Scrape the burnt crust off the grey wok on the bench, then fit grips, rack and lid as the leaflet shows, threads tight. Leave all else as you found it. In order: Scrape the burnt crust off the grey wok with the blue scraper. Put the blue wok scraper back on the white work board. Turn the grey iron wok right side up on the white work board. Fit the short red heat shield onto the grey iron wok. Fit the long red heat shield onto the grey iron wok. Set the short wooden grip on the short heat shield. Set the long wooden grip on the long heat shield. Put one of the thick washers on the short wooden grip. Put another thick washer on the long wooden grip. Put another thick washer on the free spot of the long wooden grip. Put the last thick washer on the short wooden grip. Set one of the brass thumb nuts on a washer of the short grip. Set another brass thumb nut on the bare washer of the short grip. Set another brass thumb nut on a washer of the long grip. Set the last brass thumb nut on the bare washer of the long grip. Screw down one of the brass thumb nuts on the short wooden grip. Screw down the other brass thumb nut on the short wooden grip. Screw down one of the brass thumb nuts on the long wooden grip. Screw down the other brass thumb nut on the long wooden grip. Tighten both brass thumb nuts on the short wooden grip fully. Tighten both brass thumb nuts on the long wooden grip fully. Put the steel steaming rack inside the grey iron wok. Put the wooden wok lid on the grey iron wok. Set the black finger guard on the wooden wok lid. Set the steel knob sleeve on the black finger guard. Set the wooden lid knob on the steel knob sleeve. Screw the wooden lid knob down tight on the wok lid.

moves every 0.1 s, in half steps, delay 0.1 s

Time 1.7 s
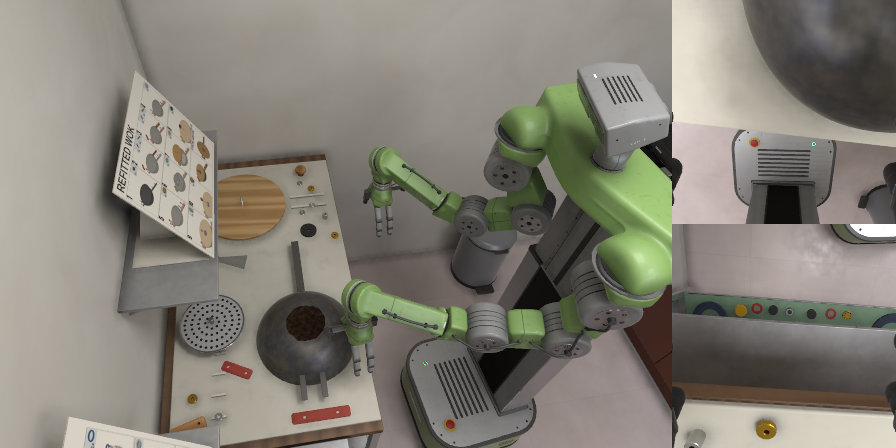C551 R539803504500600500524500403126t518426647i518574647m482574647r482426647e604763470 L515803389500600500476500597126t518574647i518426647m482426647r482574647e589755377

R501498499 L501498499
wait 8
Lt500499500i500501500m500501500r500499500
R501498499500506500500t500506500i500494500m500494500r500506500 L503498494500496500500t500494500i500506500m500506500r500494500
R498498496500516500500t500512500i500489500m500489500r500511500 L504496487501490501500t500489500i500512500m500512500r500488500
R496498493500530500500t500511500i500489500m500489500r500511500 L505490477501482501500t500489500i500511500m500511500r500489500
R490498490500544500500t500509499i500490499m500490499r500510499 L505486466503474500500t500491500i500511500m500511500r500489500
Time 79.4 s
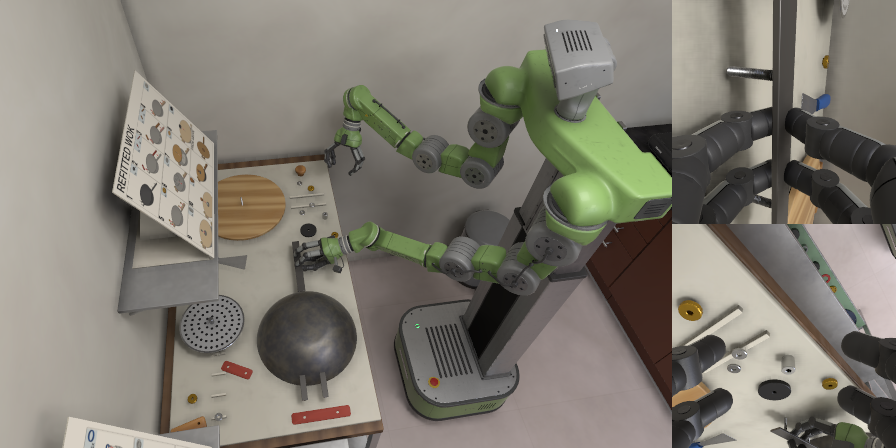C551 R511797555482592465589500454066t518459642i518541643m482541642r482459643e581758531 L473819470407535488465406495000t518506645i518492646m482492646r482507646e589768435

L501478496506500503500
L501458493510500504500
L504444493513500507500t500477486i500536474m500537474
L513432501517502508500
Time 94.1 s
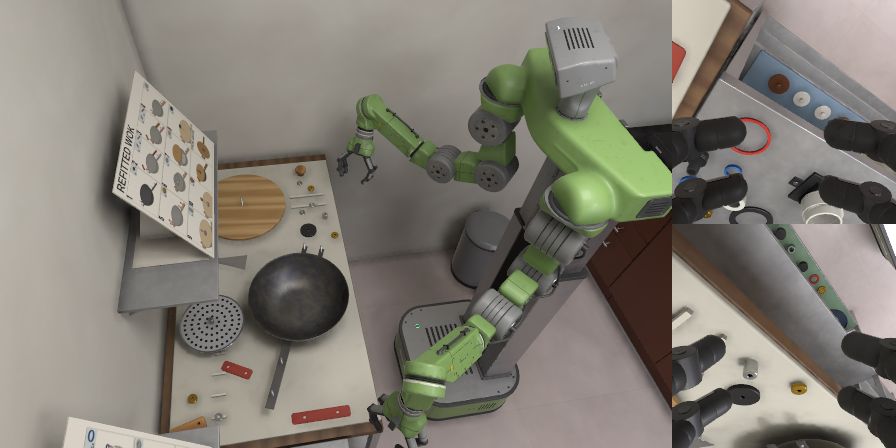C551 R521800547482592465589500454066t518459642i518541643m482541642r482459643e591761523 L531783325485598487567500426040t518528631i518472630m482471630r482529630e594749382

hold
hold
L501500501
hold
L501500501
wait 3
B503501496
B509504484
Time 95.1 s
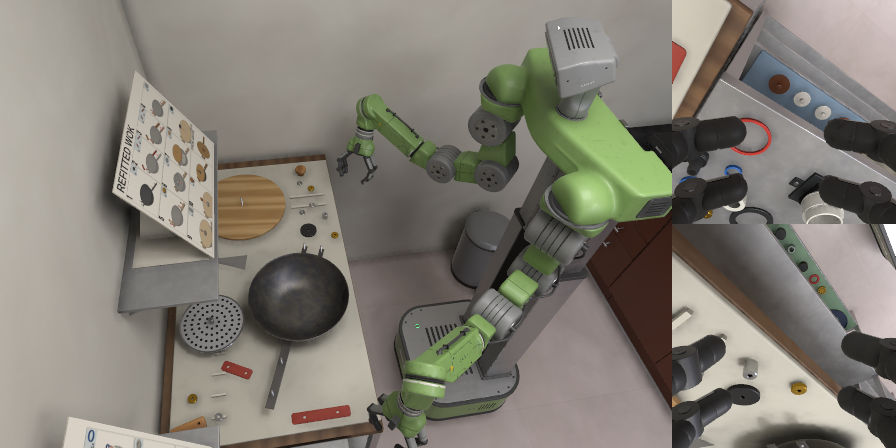C551 R521800547482592465589500454066t518459642i518541643m482541642r482459643e591761523 L531784326485598487567500426040t518528631i518472630m482471630r482529630e594749382

R500500500 B519508468
B528512452
B536514440
B541515431
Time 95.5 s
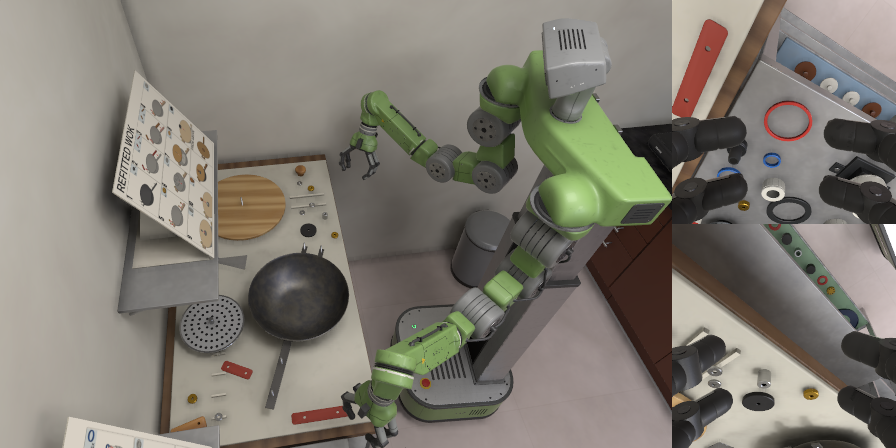C551 R524799554478592467584500445066t518459642i518541643m482541642r482459643e590761523 L511783333484598488559500419040t518528631i518472630m482471630r482529630e582749382

B544516426
B544516425
B542516429
B537514437
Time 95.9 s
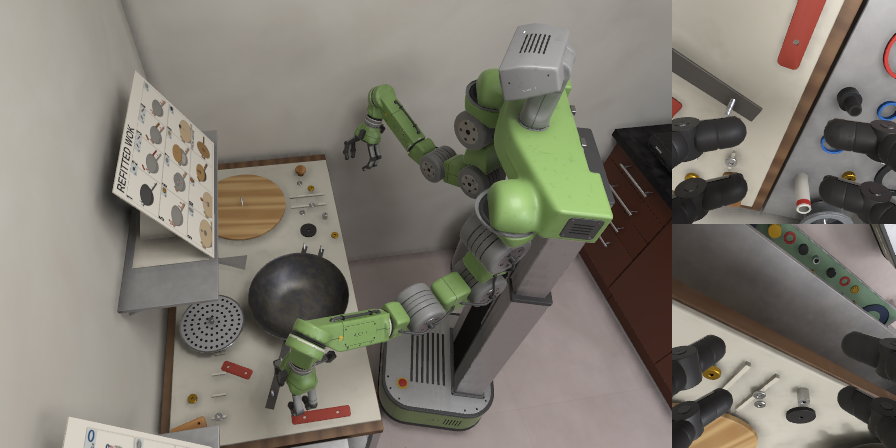C551 R527800567472592472570500429066t518459642i518541643m482541642r482459643e587761523 L469784353482598492541500409040t518528631i518472630m482471630r482529630e550749387

B530512449
B522508463
B512505479
hold
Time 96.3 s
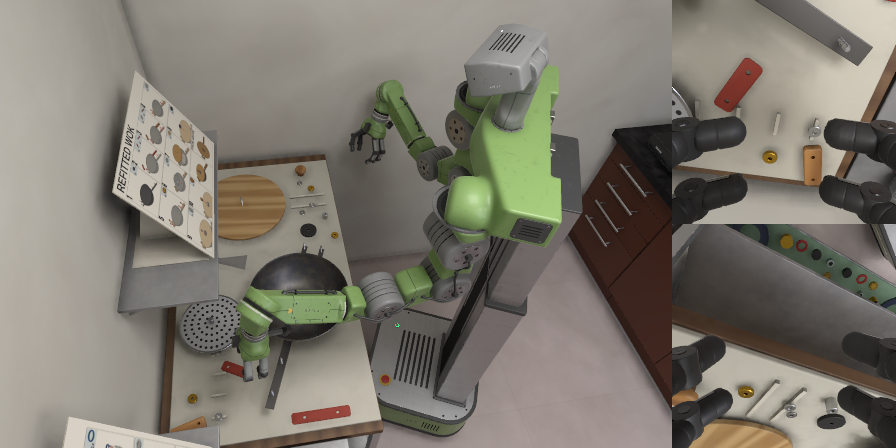C551 R531800576469592476560500420066t518459642i518541643m482541642r482459643e585761524 L445784371482598494528500404040t518528631i518472630m482471630r482529630e528749395

hold
hold
hold
hold
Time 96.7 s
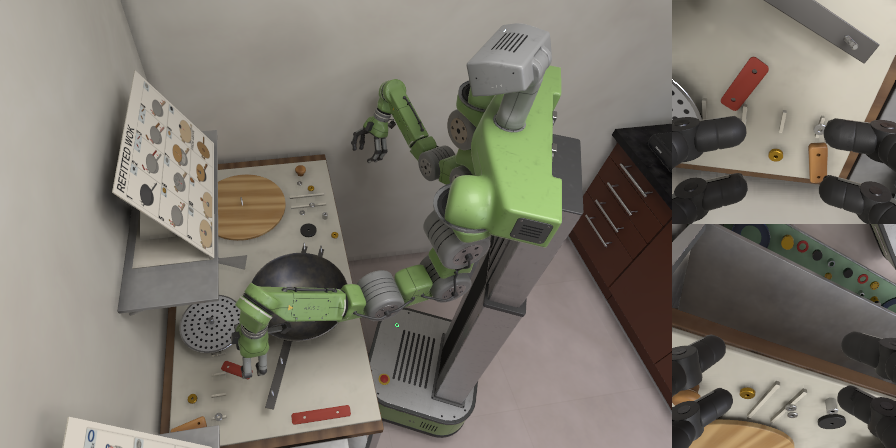C551 R533800576468592476560500420066t518459642i518541643m482541642r482459643e585761524 L446783372481598494528500404040t518528631i518472630m482471630r482529630e526749396

hold
hold
hold
hold
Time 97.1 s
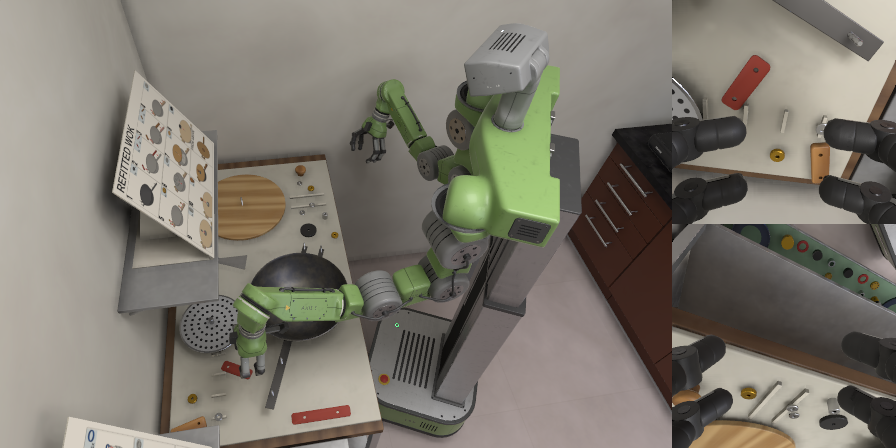C551 R532800576469592476560500420066t518459642i518541643m482541642r482459643e585761524 L444784372481598494528500404040t518528631i518472630m482471630r482529630e526749396

hold
L501510501500504500500
L497526503500508497500
L495550506500514494500
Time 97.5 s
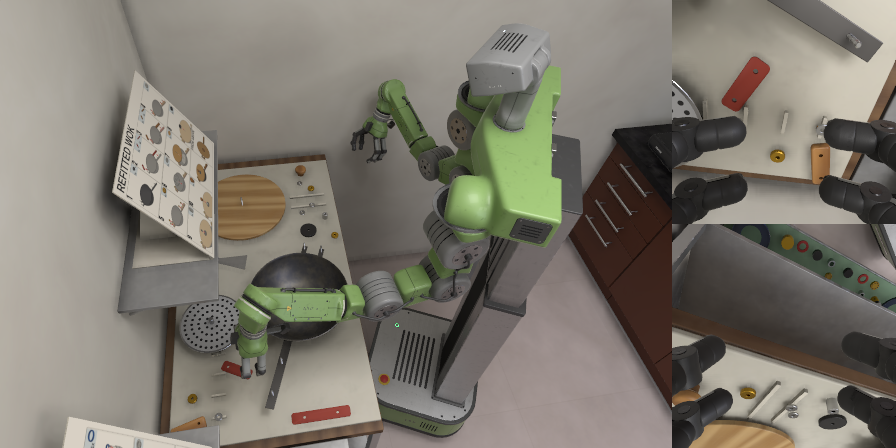C551 R532800576469592476560500420066t518459642i518541643m482541642r482459643e585761524 L445785372481598495526500404040t518528631i518472630m482471630r482529630e526749396

L490572507498518493500
L490594510498526493500
L489606512498532490500
L486600515498538490500
